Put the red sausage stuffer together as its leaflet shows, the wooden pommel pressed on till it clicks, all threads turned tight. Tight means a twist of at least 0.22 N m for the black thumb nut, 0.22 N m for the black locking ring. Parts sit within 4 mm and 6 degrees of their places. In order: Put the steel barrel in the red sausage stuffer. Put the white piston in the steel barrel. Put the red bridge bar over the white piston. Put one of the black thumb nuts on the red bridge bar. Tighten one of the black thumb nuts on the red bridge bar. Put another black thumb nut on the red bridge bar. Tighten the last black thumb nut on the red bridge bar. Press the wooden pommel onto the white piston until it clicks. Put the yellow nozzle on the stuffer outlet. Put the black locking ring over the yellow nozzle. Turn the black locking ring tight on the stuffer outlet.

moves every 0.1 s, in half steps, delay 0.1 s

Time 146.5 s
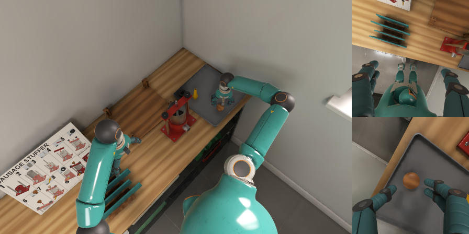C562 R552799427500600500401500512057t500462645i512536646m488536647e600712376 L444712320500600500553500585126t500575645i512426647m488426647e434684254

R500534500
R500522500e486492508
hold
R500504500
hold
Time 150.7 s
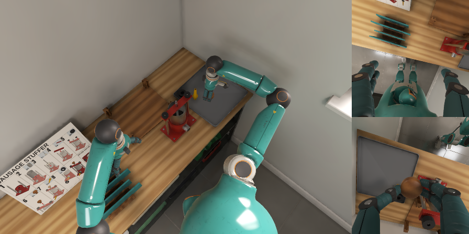C562 R530754416500600500469500405034t500475644i512526646m488526646e595709378 L444712320500600500553500585126t500575645i512426647m488426647e434684254

R434442467499414498500
R430450464499414498500t500536482
R423460462500412500500
R418468459500412500500
R413476458500414500500e431472513
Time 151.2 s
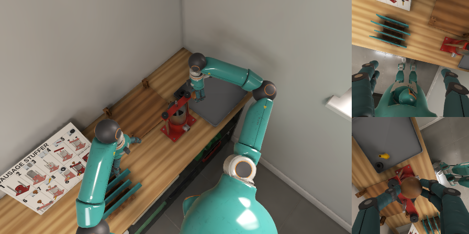C562 R511740406500600500549500413034t500475644i512526646m488526646e581703384 L444712320500600500553500585126t500575645i512426647m488426647e434684254

R411480457500414500500
R418482459500420500500
R429490462500432500500
R449492475500452500500
R469494486500470500500
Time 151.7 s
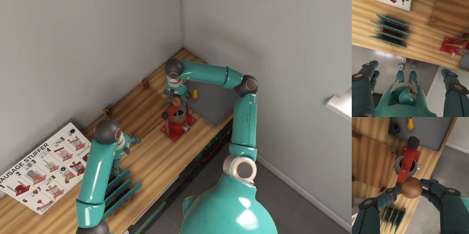C562 R489735395501600500595500468034t500475644i512526646m488526646e562697387 L444712320500600500553500585126t500575645i512426647m488426647e434684254

R486496494499486502500
hold
R500500500500500500500
hold
R501502502
